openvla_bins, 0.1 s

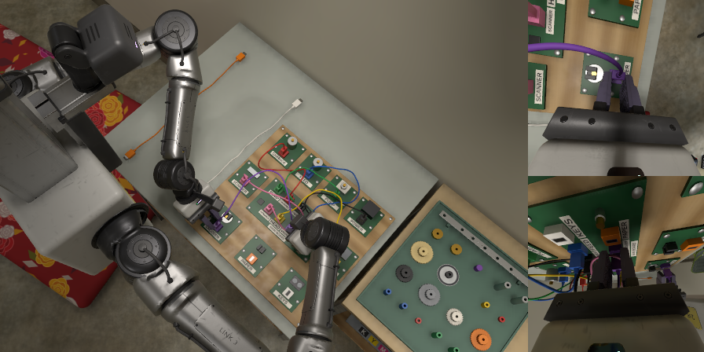R 83 140 1155, -32 3 95, -68 68 -26, 17. L -134 112 1166, 44 67 60, -68 68 -26, 17. Base. Camera 1185, 1 -35 -94

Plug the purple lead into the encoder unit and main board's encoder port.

128 129 131 128 128 128 0 128 129 130 128 128 128 0 128 128 128
